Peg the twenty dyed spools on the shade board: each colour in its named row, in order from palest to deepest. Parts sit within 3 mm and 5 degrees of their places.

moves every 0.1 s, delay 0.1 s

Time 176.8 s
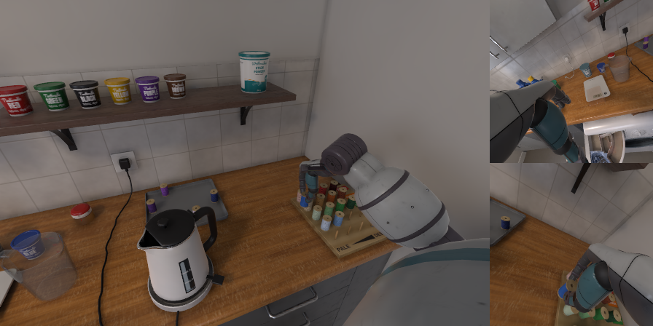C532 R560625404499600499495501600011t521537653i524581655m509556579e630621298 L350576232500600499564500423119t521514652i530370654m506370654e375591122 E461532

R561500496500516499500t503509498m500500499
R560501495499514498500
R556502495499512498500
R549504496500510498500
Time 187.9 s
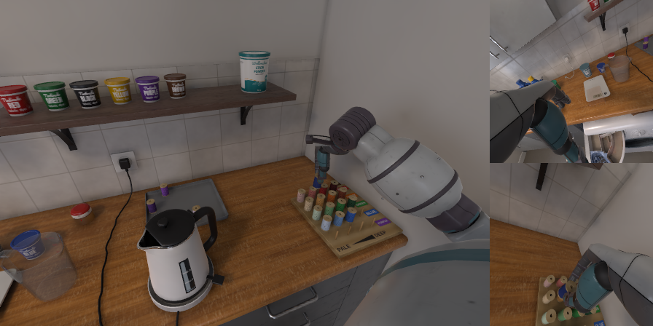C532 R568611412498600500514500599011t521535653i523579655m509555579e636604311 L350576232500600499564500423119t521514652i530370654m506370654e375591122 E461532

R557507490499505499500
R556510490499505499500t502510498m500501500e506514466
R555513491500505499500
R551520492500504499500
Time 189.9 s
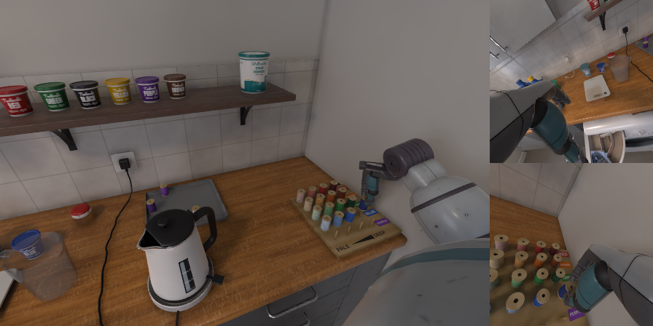C532 R608631406500600496525504597011t521535653i523579655m509556579e637620282 L350576232500600499564499423119t521514652i530370654m506370654e375591122 E461532

hold
hold
R500510500t501505499i500495499
R500521500t501500500i500499500e499504492
R501525500t500499500i500501500
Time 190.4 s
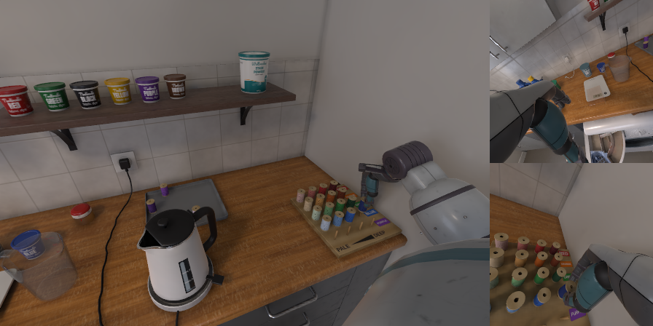C532 R608634406500600496525504597012t521535653i523579655m509556579e637621282 L350577232500600499564499423119t521514652i530370654m506370654e375591122 E461532

R500520500t500499500
R500511500t500499500i500501500
Rt500499500i500501500
R500500500t500496500i500504500
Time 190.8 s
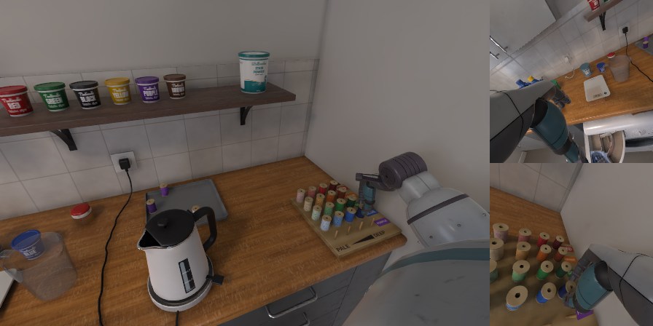C532 R608641406500600496525504597015t521533653i523581655m509556579e636623279 L350577232500600499564499423119t521514652i530370654m506370654e375591122 E461532

hold
Rt500498500m500499503
R500499500i499501500m500500507
R499488500m500500507
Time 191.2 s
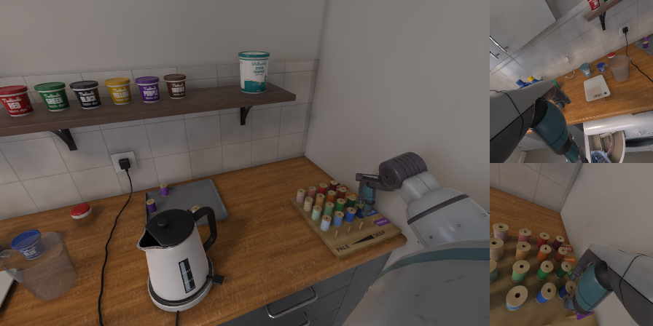C532 R608641406500600496525504597019t521530653i523585655m509555580e636623279 L350577232500600499564499423119t521514652i530370654m506370654e375591122 E461532

R496474500m499500508
R482471501500497500500m499499506
R466479501500494500500m500499505
R451490500500491500500m500500503
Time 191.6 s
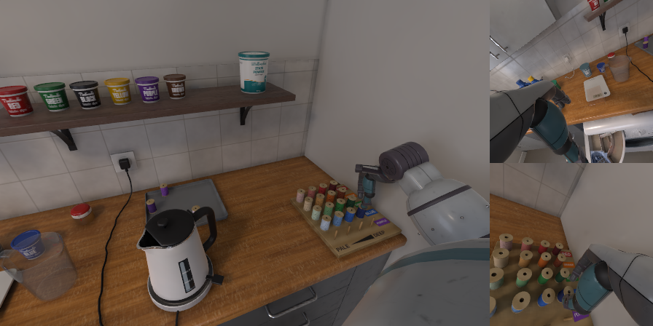C532 R603632406499600496522504597019t521530653i522585655m508554590e637621282 L350576232500600499564499423119t521514652i530370654m506370654e375591122 E461532

R445497500500488500500m500500503e499494518
R442500501500486501500
R442502501500484501500m500500501
R441501500500483501500
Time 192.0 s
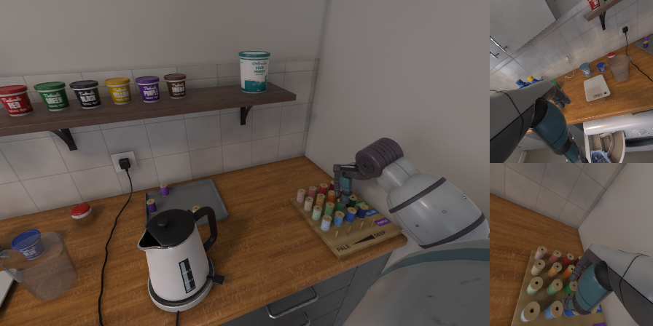C532 R582630406500600497506503600019t521530653i522585655m509554593e637618289 L350576232500600499564499423119t521514652i530370654m506370654e375591122 E461532

R441501500500482501500
R442501500500481502500
R442501501500480502500
R444502501500479502500
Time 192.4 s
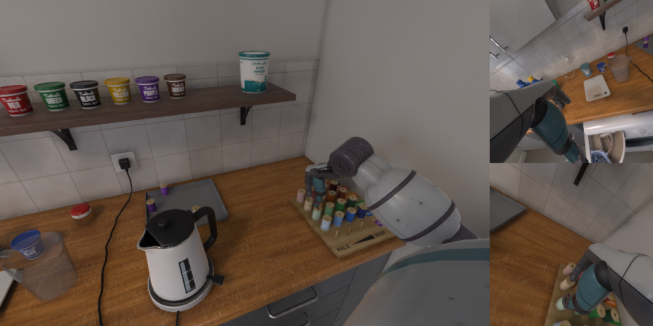C532 R555631406501600497477503597019t521530653i522585655m509554593e634614302 L350576232500600499564499423119t521514652i530370654m506370654e375591122 E461532

R445501501500479502500e494485529
R446502500500480502500
R446501501501480502500
R446502501500480502500
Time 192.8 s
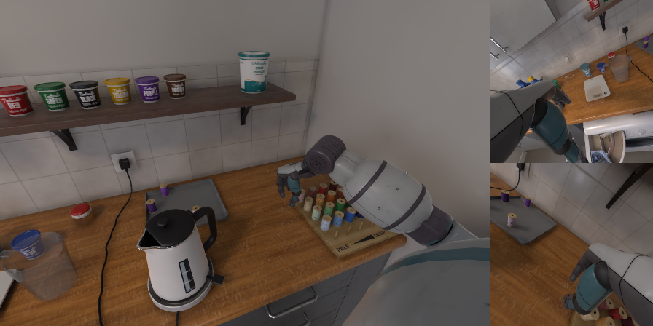C532 R536631406501600497454503589019t521530653i522585655m509554593e632609312 L350576232500600499564499423119t521514652i530370654m506370654e375591122 E461532

R445501501500480502500
R445501501500480502500
R444501501501480502500e472500531
R443501501501480502500e465508530
